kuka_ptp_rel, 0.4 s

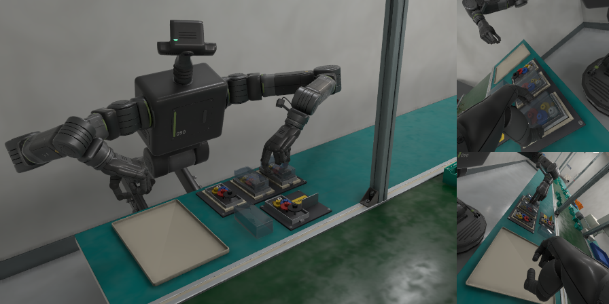R joints 114 72 -74 91 124 -90 -54, 499 -345 122, 0 0 -100, 17 98 0, 7, tips 18 31 107, 18 63 108, 6 43 74, -10 40 66, -21 39 60. L joints 116 54 -90 113 115 -62 -34, 469 118 41, 1 0 -100, 0 100 0, 46, tips 14 -15 124, 23 -76 125, 6 -76 125, -10 -42 56, -22 -41 52. Torso joints 89. Base. Camera 1400 -604 661, -78 46 -43, 53 84 -7

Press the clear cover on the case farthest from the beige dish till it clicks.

R: PTP_REL {A1 -0.06, A2 0.01, A3 -0.03, A4 0.01, A5 -0.01, A6 0.04, A7 -0.03}
R: GRIP(6.5)
L: PTP_REL {A1 -0.64, A2 -0.27, A3 -0.17, A4 -0.47, A5 0.21, A6 -0.03, A7 -0.34}
L: GRIP(31.1)
